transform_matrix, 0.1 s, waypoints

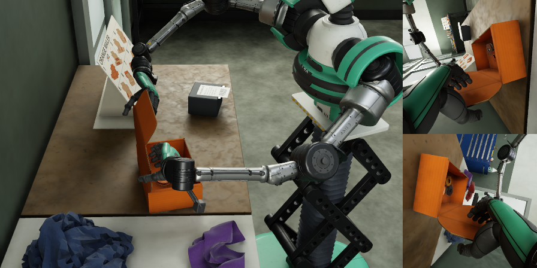R 597 -154 170, 69 48 -54, -57 82 0, 60, tips 15 9 124, 21 85 126, 4 84 125, -12 85 122, -28 86 109. L 623 128 170, 59 -60 -54, 71 70 0, 60, tips 15 -9 124, 21 -84 125, 4 -84 125, -13 -85 122, -27 -87 109. Base. Camera 853 1193 1011, -27 -78 -56, -94 33 1
right matrix: -0.444 -0.567 0.693 0.597 -0.304 0.823 0.479 -0.154 -0.843 0.003 -0.538 0.170; gripper: 0.060; thumb: 0.015 0.009 0.124; index: 0.021 0.085 0.126; middle: 0.004 0.084 0.125; ring: -0.012 0.085 0.122; little: -0.028 0.086 0.109
left matrix: -0.377 0.712 0.592 0.623 0.381 0.702 -0.602 0.128 -0.844 -0.002 -0.536 0.170; gripper: 0.060; thumb: 0.015 -0.009 0.124; index: 0.021 -0.084 0.125; middle: 0.004 -0.084 0.125; ring: -0.013 -0.085 0.122; little: -0.027 -0.087 0.109
base: 0.000 0.000 0.000

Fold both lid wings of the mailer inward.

right matrix: -0.501 -0.341 0.796 0.589 -0.181 0.940 0.289 -0.147 -0.846 0.000 -0.533 0.170; gripper: 0.061; thumb: 0.015 0.010 0.124; middle: 0.004 0.085 0.125; little: -0.028 0.087 0.109
left matrix: -0.465 0.510 0.724 0.614 0.274 0.860 -0.430 0.124 -0.842 -0.001 -0.540 0.170
base: 0.000 0.000 -0.001
